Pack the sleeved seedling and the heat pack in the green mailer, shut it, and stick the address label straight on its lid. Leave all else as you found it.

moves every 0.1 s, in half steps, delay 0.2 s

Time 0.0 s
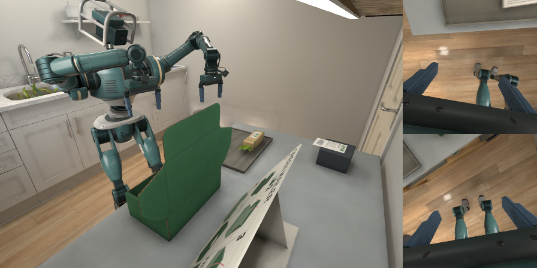C527 R443576450500600501421501438110e369533443 L511587521500600501421500439110e495518593

hold
R500496500 L500496500
R500486500e500484500 L500486500e500484500
R500470500e500468500 L500470500e500468500
R500456500e500458500 L500456500e500458500
R500448500e501454503 L500448500e497456501
R500452500e501456503 L500450500e497456501
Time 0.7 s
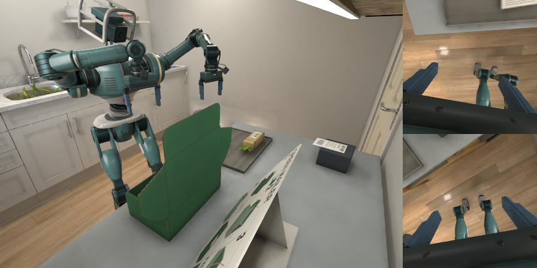C527 R443570450500600501421501438110e369527443 L511581522500600501421500438110e495512593

R500458500e500460500 L500458500e500460500
R500462500e501462498 L500462500e502460501
R500458500e500458500 L500460500e500458500
R500458500e500458500 L500460500e500458500
R500456500e500458500 L500456500e500458500
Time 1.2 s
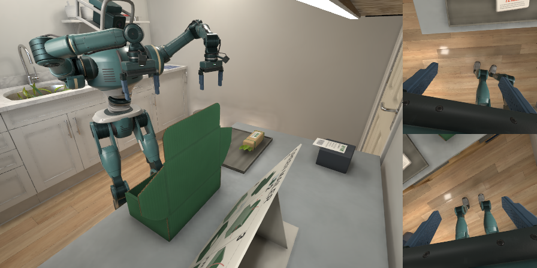C527 R443558450500600501421500438110e369516443 L511569521500600501421500438110e494501593

R500458500e500458500 L500458500e500458500
R500462500e500458500 L500460500e500458500
R500468500e499462497 L500466500e503460499
R500478500e499470497 L500478500e503468499
hold
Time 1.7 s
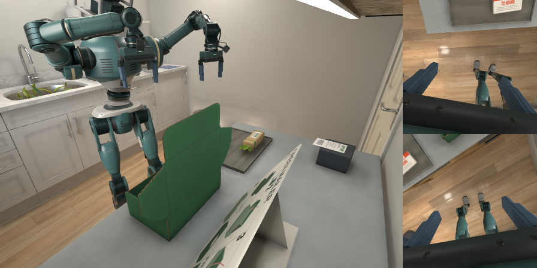C527 R443547450500600501421500438110e369505443 L511558521500600501421500438110e495489593

hold
R500500500
hold
hold
hold
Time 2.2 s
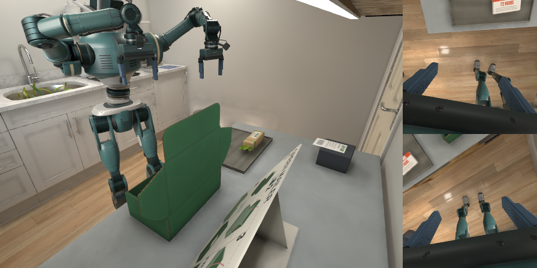C527 R443546450500600501421501438110e369503443 L511557521500600501421500438110e495488593

R501500503503500499500
R501504507506502496500
R502506514513504495500
R504508524519508494500
R506508529524510492500e489512490
R507508537531512491500e486516489
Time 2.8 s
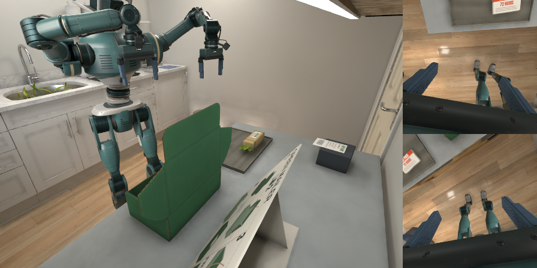C527 R443547453503600507420507440110e367505441 L511557521500600501421500438110e495487593

R508504544538516490500e480522486
R509500551544520488500e475526483
R508492553550524489500e473530482
R508482553556526489500e468532483
R509470551562530492500e464538483
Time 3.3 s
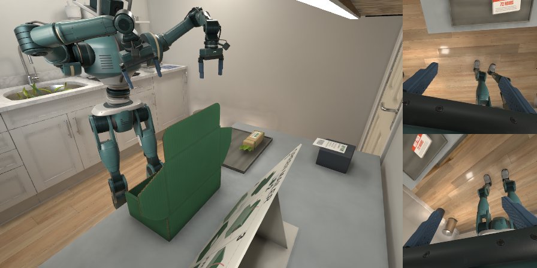C527 R446548464516591538414532460110e362511438 L511557521500600501421500438110e495487593

R509456546568536493500e458540482
R509444536574538498500e459540484
R509434522580540501500e453542486
R509426504584542505500e448548488
R506420483590544510500e444550491
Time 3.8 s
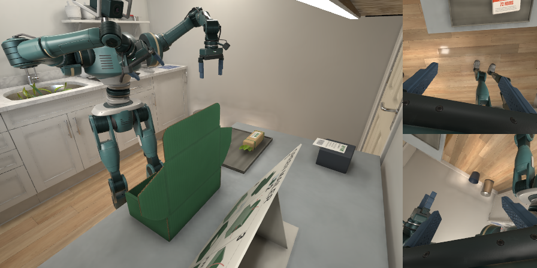C527 R448539475537558572412547507110e353519434 L511557521500600501421500438110e495488593

R501418461595544515500e441544494
R499424437599544521500e436542498
R496432416603542526500e432544503
R490450397607540527500e432544507
R482472380609538528500e430538511
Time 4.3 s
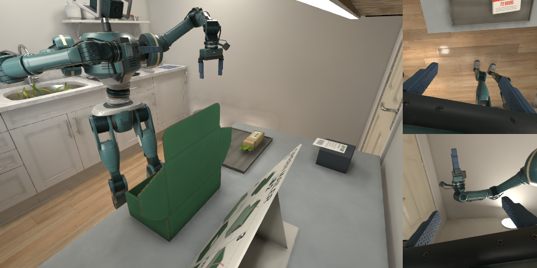C527 R449516466570493571428495569110e335533433 L511557521500600501421500438110e495487593

R476496371611536532500e429530514
R471520368612534534500e431526518
R468544364612536534500e432520521
R464568367604540537500
R461590379596540540500
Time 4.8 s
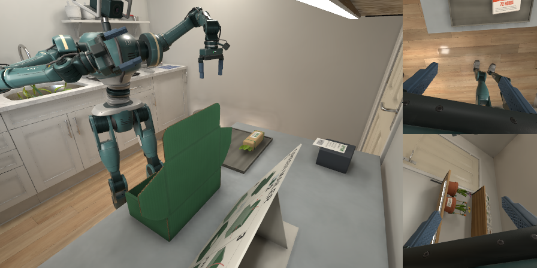C527 R443515433593469518464415539110e316540437 L511557521500600501421500438110e495488593

R453606400588540543500
R444618424584536543500e457502519
R432624452583532545500e459502520
R425624479578526546500e462496519
R427612500567520546500e471492515
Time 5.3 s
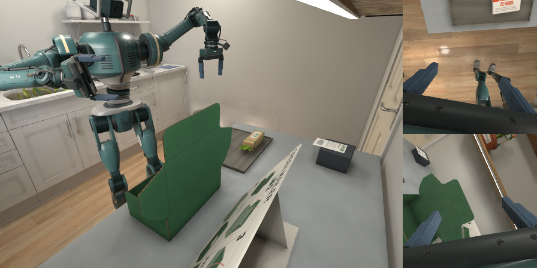C527 R429542406595512472500407462110e303541443 L511557521500600501421500438110e495487593

R434592508549514546500e482494509
R440574509533508547500
R443560512524500547500
R442548519521496544500
R442540523523494540500
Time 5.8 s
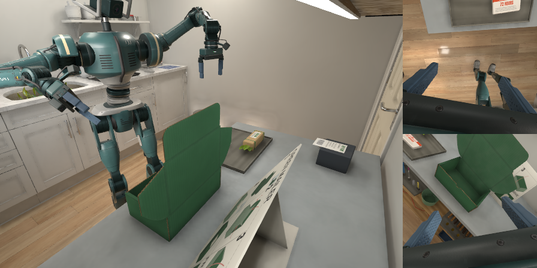C527 R411567407575562477524442422110e299539445 L511557521500600501421500438110e495487593

R442532528522492537500
R445524531519490534500
R448518530518490531500e503506499
R450512529517490528500e503506499
R455508529516490526500
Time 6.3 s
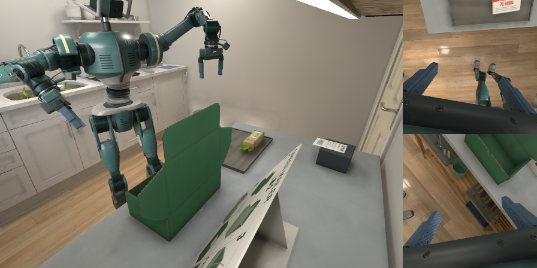C527 R397575414553585494544467416110e298537445 L511557521500600501421500438110e495487593

R458502526514490522500
R465502523514490518500
R469500518513492515500
R474498516510492512500
R480496513506494510500
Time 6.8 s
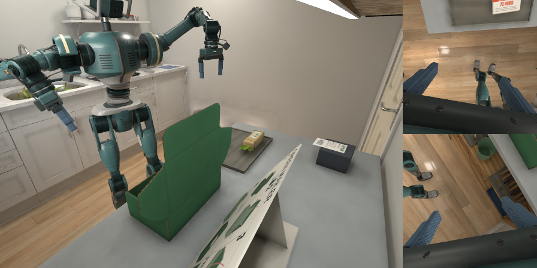C527 R385577422532594513557492418110e299537445 L511557521500600501421500438110e495487593

R487498509505496507500
R493500505
hold
hold
hold
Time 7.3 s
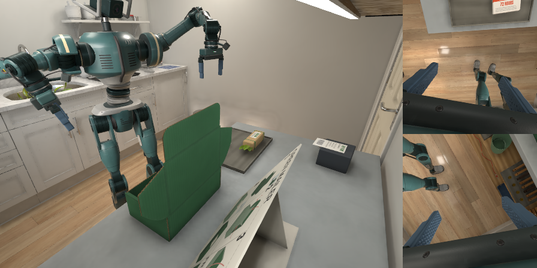C527 R381577424525595519561500421110e299537445 L511557521500600501421500438110e495487593

B502499501
B506495504
B513490508
B520485512
B527480515
B533476518
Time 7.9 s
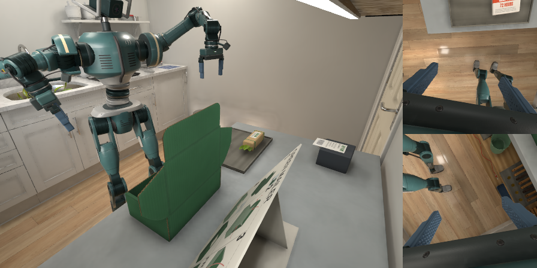C527 R383576420525595519562499421110e301537437 L512557519500600500422500437110e494487589

B538472522
R501500498 B542469525
B545467526
B547465527
B549464528
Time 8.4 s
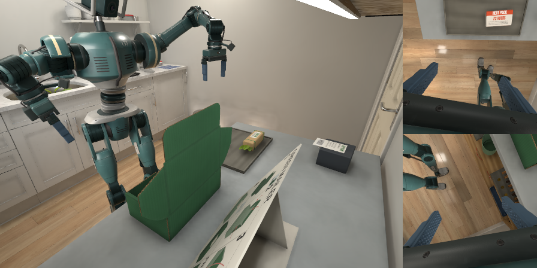C527 R394576397523595521568500427110e313537405 L515557506500600501427500431110e492487573

B549464529
B549465528
B546466527
B544468525
B540471523
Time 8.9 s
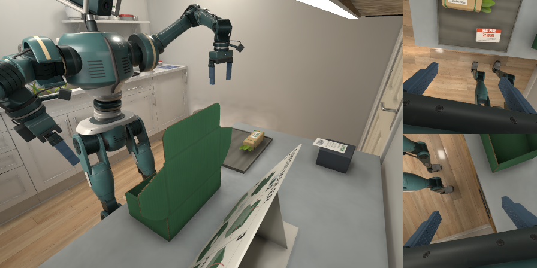C527 R413577367521595523575500434110e331537367 L522557488500600501435500424110e491487553

B535474521
B529478517
B523483514
B517488510
B510493506
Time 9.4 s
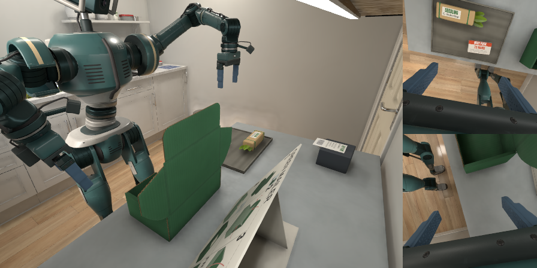C527 R427577348519595525580500440110e343537345 L527557476500600501441500420110e492487541

hold
hold
B500500500
L501500503
L505500507
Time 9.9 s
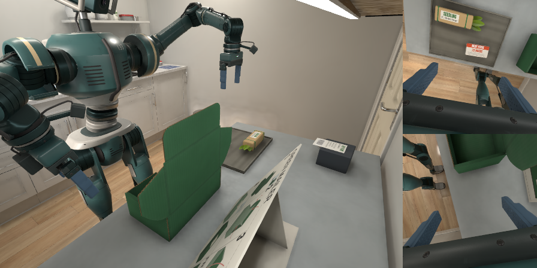C527 R432576343519595525581500441110e348537339 L529557474500600501442500418110e493487537

L508500520501500498500
L511500537e489504523
L514500549499500497500e484506532
L517502557e482510538
L515508565501500498500e481516544
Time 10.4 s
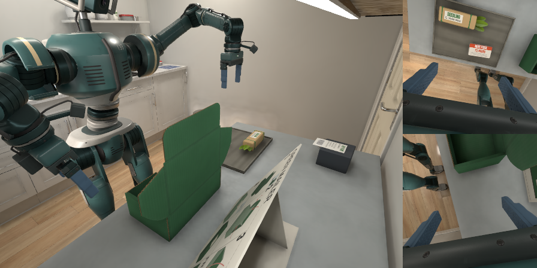C527 R432577343519595525581500441110e348537339 L531557479500600501442501418110e490488542

L513514573501500498500e478522549
L509520578500502500500e477530553
L505528578499506502500e474536554
L498538572498508504500e477546553
L491548565496512505500e477556551
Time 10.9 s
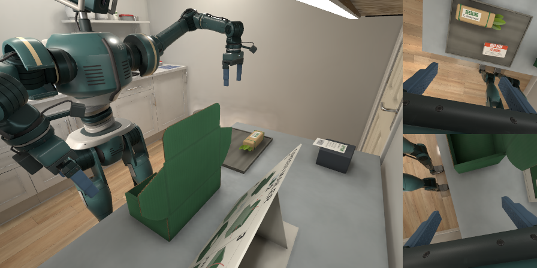C527 R432577343519595525581500441110e348537339 L534560497501600500441500419110e485496556

L485558553495516506500e480562546
L483566536494520508500e489574537
L481572520494524508500e492576530
L482574505493530505500e498572519
L483574489494536504500e505574509
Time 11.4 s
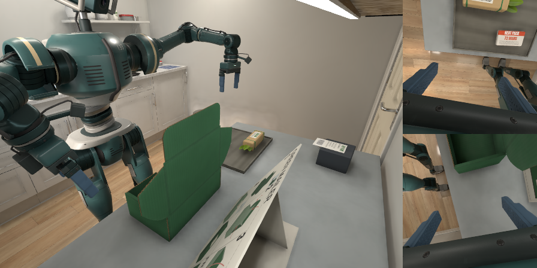C527 R432576343519595525581500441110e348537339 L531575511495600494430492429110e481514567

L483572472492540503500e514574498
L483568456492544503500e520574490
L484562446493546501500e526568479
L485554435495550497500e530558470
L486544429495552496500e534550463
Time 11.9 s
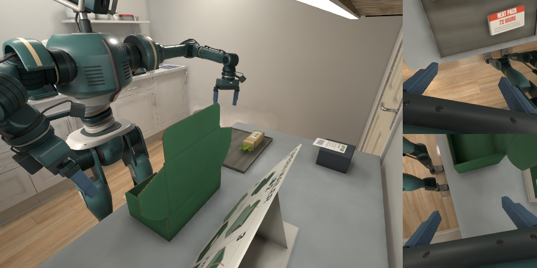C527 R432576343519595525581500441110e348537339 L527594504489599490410485460110e484533565

L485536426498552495500e536540458
L486530429499550493500e535534455
L489522430500550491500e536522453
L491514436502548492500e533516456
L495508442503544490500e531510455
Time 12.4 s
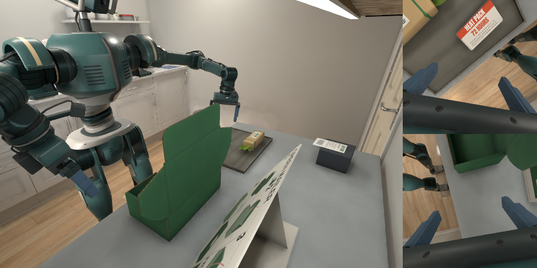C527 R432577343519595525581500441110e348537339 L522605485489599493401490506110e494543554

L496506449503538490500e526504459
L497502456503534490500e524498465
L497500465502528492500e519496469
L498498472503522493500e515498474
L501498480503516495500e511496481
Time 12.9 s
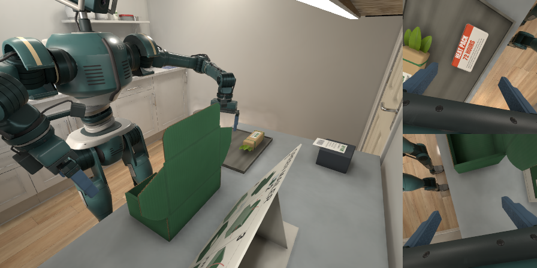C527 R432577343519595525581500441110e348537339 L521606471496600498410497543110e501544543

L499500488502510496500e507496490
L500500496501506498500
hold
hold
L498506499500498500468
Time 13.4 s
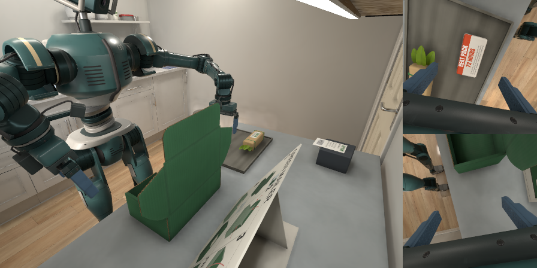C527 R432576343519595525581500441110e348537339 L521606467500600500415500553110e502544540

L495528496
L495552493500500500500
L496566494
L499564497
L498540499
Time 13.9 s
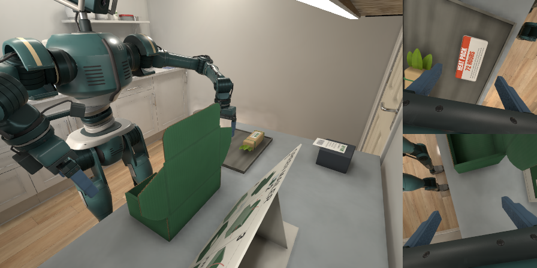C527 R432576343519595525581500441110e348537339 L520612466500600500415500552091e502546539

L500514500
hold
hold
L500514500
L501530498500500500497
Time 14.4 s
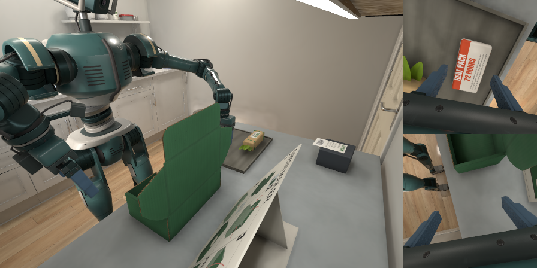C527 R432576343519595525581500441110e348537339 L520621466500600500415500552078e502549538

L499538497
L498534499500500500497
L499522502
L502508501500500500497
hold
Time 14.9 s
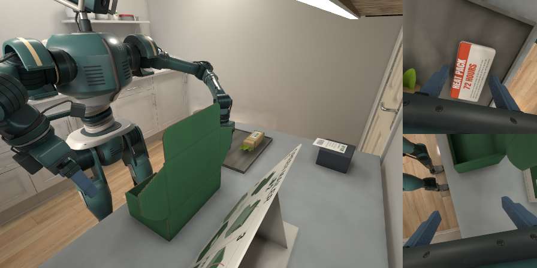C527 R432577343519595525581500441110e348537339 L520628466500600500415500552072e502552536

L500500500500500500497
hold
L500498500500500500497
hold
L500500500500500500497
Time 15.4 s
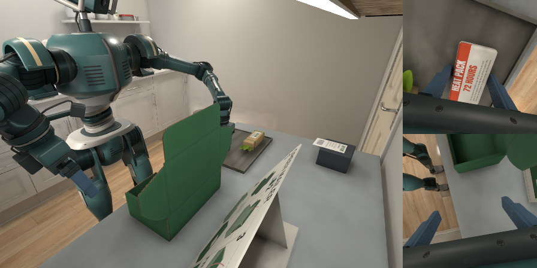C527 R432576343519595525581500441110e348537339 L520628466500600500415500552063e502552536

hold
L500500500500500500497
hold
L500500500500500500497
hold
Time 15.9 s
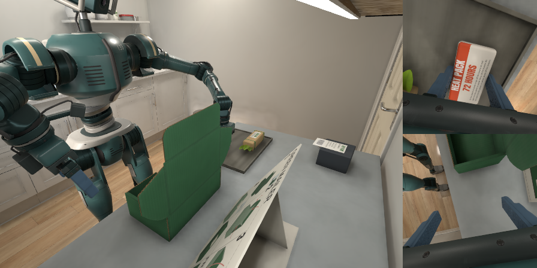C527 R432576343519595525581500441110e348537339 L520628466500600500415500552058e502552536

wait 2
L498470495
L496440489
L496424485
L494428481
L490432466500502500500
L484438450500504500500e519482465
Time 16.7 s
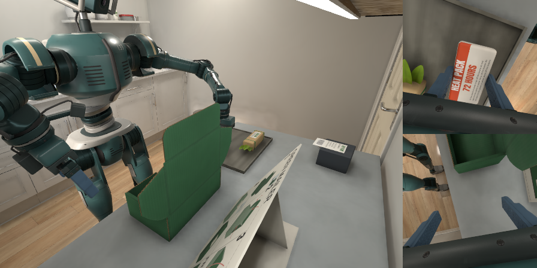C527 R432576343519595525581500441110e348537339 L519616464500600500415500552058e503548536

L477444433500504500500
L472452420500504500500
L467466413499504502500
L461476410499504502500
L454490411
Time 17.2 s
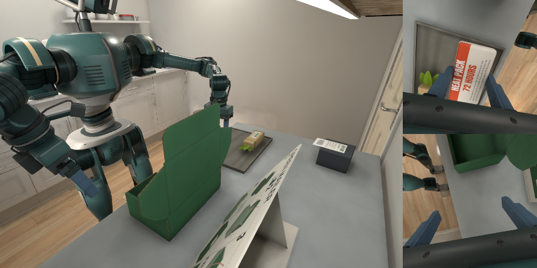C527 R432576343519595525581500441110e348537339 L513601447500600500416500555058e508547521

L452498410500502500500
L449504409
L449504409
L449504409498502499500
L451504409e481500406
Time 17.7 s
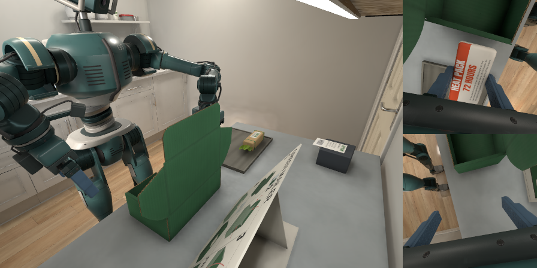C527 R432576343519595525581500441110e348537339 L500600423499600500418499557058e508550496

L451504409500502500500
L449504409
L449504409
L454504416
L470502448498502499500
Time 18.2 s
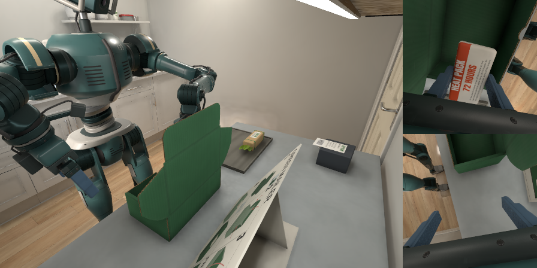C527 R432576343519595525581500441110e348537339 L486601399500600501418499558058e499550471

L489500481
hold
hold
hold
hold
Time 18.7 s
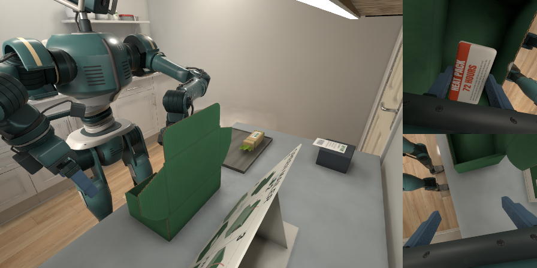C527 R432576343519595525581500441110e348537339 L481601390500600500419500558058e495550464

L502538501
L502576501
L499594502
L499586502e485532499
L499570502
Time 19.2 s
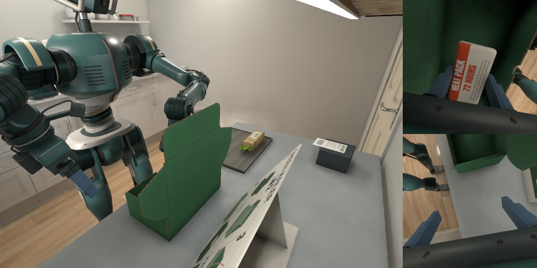C527 R432577343519595525581500441110e348537339 L481612390500600500419500558058e493556465

L500552500
L500540500
L500532500500500500516
L500518500
L500506500
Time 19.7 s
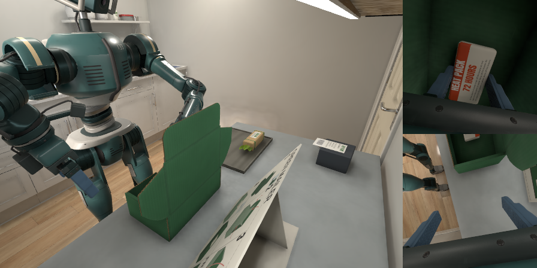C527 R432577343519595525581500441110e348537339 L481628390500600500419500559058e490561464

hold
hold
hold
hold
hold
